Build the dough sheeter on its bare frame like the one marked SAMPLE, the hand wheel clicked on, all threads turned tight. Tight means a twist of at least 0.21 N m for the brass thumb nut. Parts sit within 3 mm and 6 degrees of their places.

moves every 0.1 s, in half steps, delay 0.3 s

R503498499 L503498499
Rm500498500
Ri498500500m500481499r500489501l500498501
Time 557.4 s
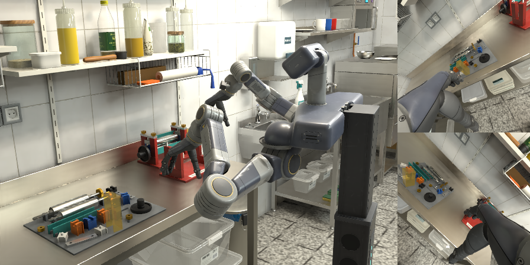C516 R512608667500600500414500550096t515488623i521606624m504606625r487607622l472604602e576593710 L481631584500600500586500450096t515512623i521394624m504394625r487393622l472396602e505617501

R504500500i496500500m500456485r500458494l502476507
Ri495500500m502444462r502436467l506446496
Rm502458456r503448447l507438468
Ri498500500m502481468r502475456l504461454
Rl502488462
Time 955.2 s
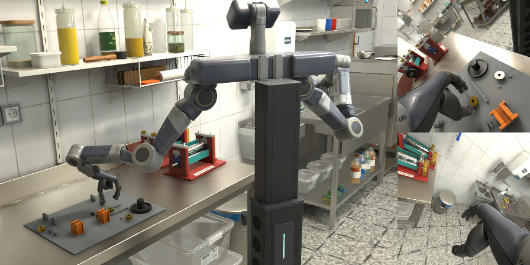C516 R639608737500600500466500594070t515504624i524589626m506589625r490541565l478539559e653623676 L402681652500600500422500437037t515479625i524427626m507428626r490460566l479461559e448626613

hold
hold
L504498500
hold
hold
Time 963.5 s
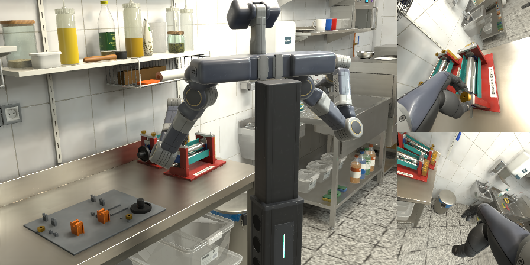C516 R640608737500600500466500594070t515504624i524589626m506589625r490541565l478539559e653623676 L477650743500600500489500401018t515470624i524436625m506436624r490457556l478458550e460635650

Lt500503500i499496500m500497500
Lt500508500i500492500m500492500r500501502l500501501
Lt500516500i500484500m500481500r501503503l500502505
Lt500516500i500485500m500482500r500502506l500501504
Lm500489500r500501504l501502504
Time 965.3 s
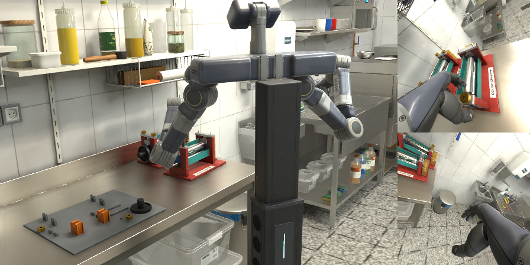C516 R640608737500600500466500594070t515504624i524589626m506589625r490541565l478539559e653623676 L478649743500600500488500401060t515491624i523416626m506416625r490460566l479461560e460636650

L500500532
L509498528
L515498525t503492501
L524498519t506490501
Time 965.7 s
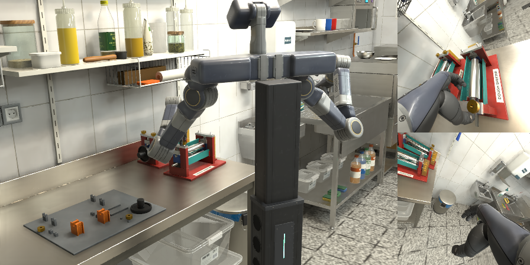C516 R640608737500600500466500594070t515504624i524589626m506589625r490541565l478539559e653623676 L475650751500600500488500401065t514496624i523416626m506416625r490460566l479461560e457632656

L530498508t509490501
L530500497t511492501
L526500483t513496501
L518500473t510501500
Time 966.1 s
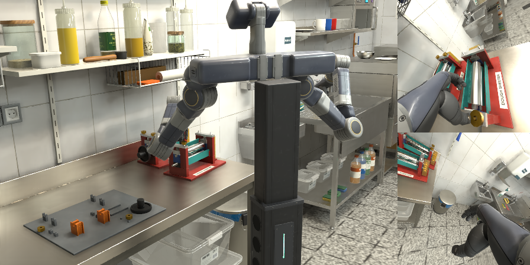C516 R639608737500600500466500594070t515504624i524589626m506589625r490541565l478539559e653623676 L477650756500600500488500401061t507492624i523416626m506416625r490460566l479461560e457630660

L506500469t507505500
L495502469t503508500
L485502478t499508500
L479502485t496508500e491500488
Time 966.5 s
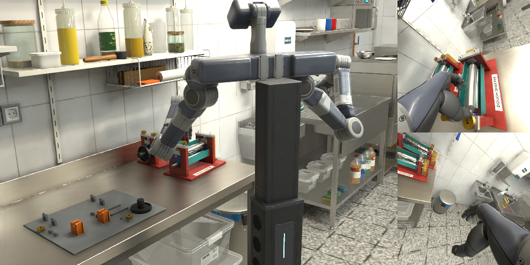C516 R640608737500600500466500594070t515504624i524589626m506589625r490541565l478539559e653623676 L482649754500600500488500401051t520482624i523416626m506416625r490460566l479461560e458631660

L476500493t493508500
L473500503
L475500511t490503500
L478498517t489498500
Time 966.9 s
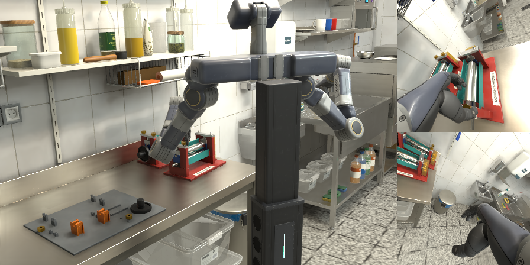C516 R640608737500600500466500594070t515504624i524589626m506589625r490541565l478539559e653623676 L480650750501600500488500401059t525490624i523416626m506416625r490460566l479461560e459633656

L487498522t487493500
L496498528t486488500
L509498528t489483500
L520500521t497484500
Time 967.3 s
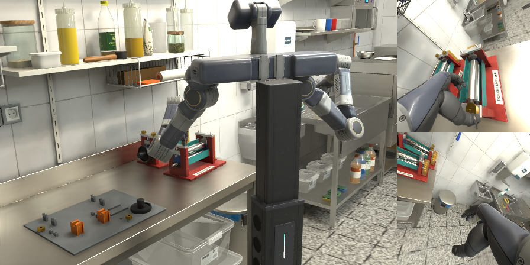C516 R640608736500600500466500594070t515504624i524589626m506589625r490541565l478539559e653623676 L477650751501600499489499401073t522504624i523416626m506416625r490460566l479461560e457632657

L526500506t503487500
L527498493t506491500
L520496482t507497500
L512498475t508502501
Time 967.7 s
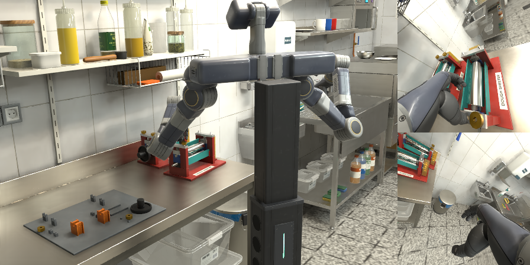C516 R639608738500600500466500594070t515504624i524589626m506589625r490541565l478539559e653623676 L478650756501600500488500401057t505488623i523416626m506416625r490460566l479461560e457630661

L503500471t508507502
L494502471t506512502
L485504475t503516502
L477504480t499518501
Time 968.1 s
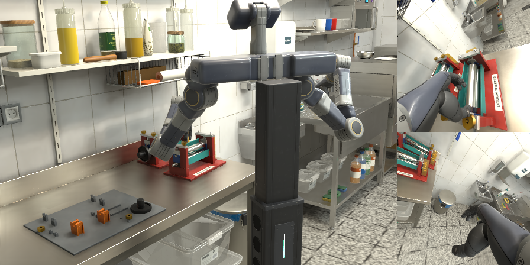C516 R640608737500600500466500594070t515504624i524589626m506589625r490541565l478539559e653623676 L482649754500600501488501401046t513477623i523416626m506416625r490460566l479461560e458631660

L471502490t495518500
L469500501t491514499
L472500512t489508499
L480500518t489501499
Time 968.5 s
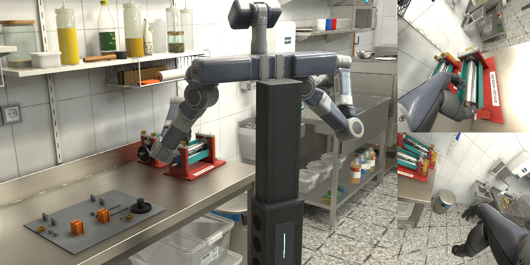C516 R640608737499600500466500594070t515504624i524589626m506589625r490541565l478539559e653623676 L480650750501600500488500401057t524488625i523416626m506416625r490460566l479461560e459633656

L491498523t491495500
L504498525t493492500
L514498520t498490500
L520498514t503489501
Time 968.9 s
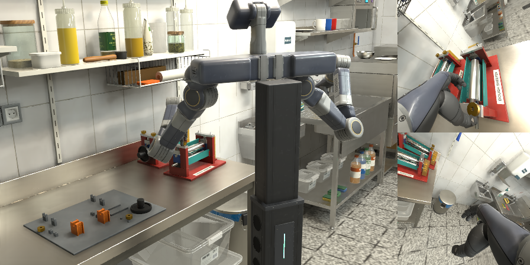C516 R639608737500600500466500594070t515504624i524589626m506589625r490541565l478539559e653623676 L476650752500600500489500401071t514502624i523416626m506416625r490460566l479461560e458632657

L523498504t507490501
L526498494t510492501
L526500483t513496501
L520500474t513501501e501506487
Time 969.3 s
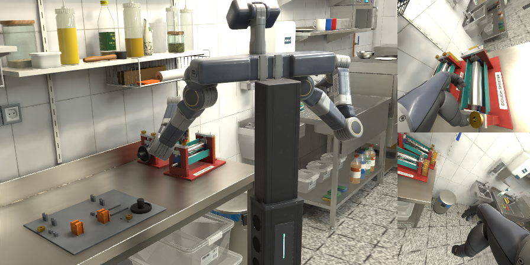C516 R639608737500600500466500594070t515504624i524589626m506589625r490541565l478539559e653623676 L478650756500600500488500401062t504493623i523416626m506416625r490460566l479461560e457630660

L508502470t513507502
L497502470t509512501
L486502473t503513501
L476502481t499513500
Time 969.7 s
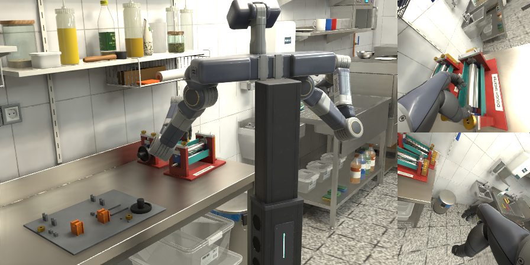C516 R640608737500600500466500594070t515504624i524589626m506589625r490541565l478539559e653623676 L482650754500600500488500401048t516479623i523416626m506416625r490460566l479461560e458631660

L474502494t495509500
L476500505t494505500
L479500513t492502500
L484498519t491497500
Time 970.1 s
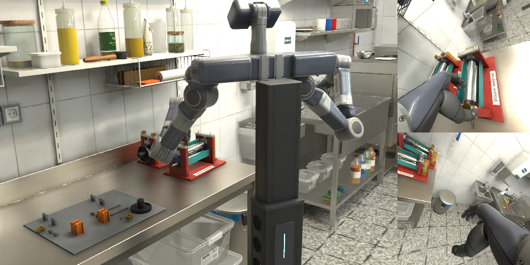C516 R640608737500600500466500594070t515504624i524589626m506589625r490541565l478539559e653623676 L479650749500600500488500401061t524492624i523416626m506416625r490460566l479461560e458633656

L491498523t490492500
L498498527t489488500
L510498527t493484500
L521498519t500485500
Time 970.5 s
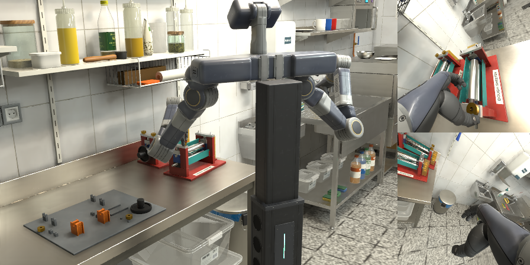C516 R640608737500600500466500594070t515504624i524589626m506589625r490541565l478539559e653623676 L476650751500600499489499401073t520504624i523416626m506416625r490460566l479461560e457632657

L526498506t505487501
L527498493t507491501
L524498482t508496501
L517500475t509501501
